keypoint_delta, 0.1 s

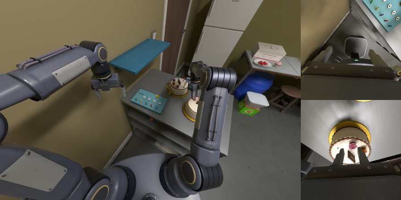R 338 567 511, 20 94 -26, 81 0 59, 39. L -197 385 351, 0 100 0, 99 0 13, 110. Base. Camera 695, 0 77 64, 100 0 0

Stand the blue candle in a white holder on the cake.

R462488488508503521476503497 L500500500500500500500500500 B500500500
